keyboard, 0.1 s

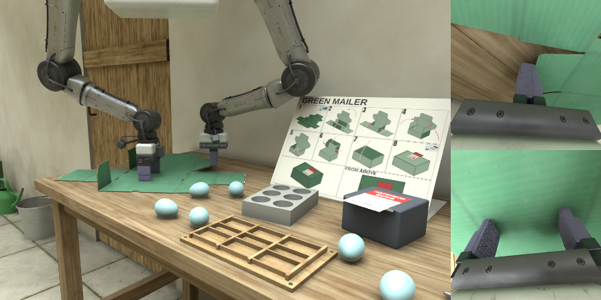R -248 276 1077, 0 100 0, 9 0 100, 90. L -40 258 1181, 1 100 0, -100 1 9, 0. Base. Camera 291, 0 18 98, 100 0 0

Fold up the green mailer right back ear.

L> a4 r6
